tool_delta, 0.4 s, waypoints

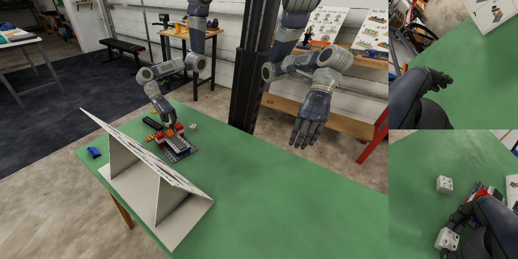R -135 539 723, 0 100 0, 74 0 -67, 29, tips 15 24 124, 24 67 126, 7 68 125, -10 40 66, -22 39 60. L 332 398 462, 0 100 0, 56 0 83, 96, tips 15 12 123, 21 -106 124, 4 -106 125, -13 -107 122, -28 -104 102. Base. Camera 563, -1 63 77, 100 2 0

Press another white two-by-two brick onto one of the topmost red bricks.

R500500482500500500482t504535487i497480494m499483493r500500495l501500497 L500500500 B500500500
